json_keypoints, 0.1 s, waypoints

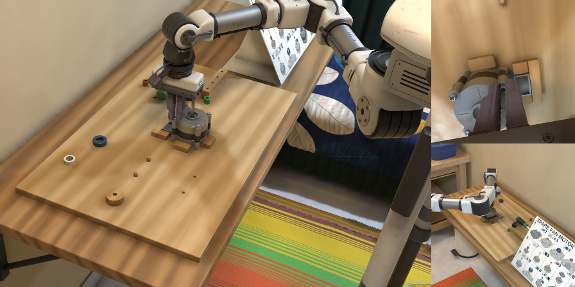R 695 106 97, 0 0 -100, 96 29 0, 8. Base. Camera -33 1008 898, 44 -66 -60, -79 -61 9
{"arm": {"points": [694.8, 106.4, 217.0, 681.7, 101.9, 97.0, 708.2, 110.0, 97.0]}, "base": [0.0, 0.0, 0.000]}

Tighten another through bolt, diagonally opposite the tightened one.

{"arm": {"points": [694.8, 107.2, 216.6, 684.9, 107.2, 96.6, 704.7, 104.4, 96.6]}, "base": [-0.6, -0.1, 0.000]}
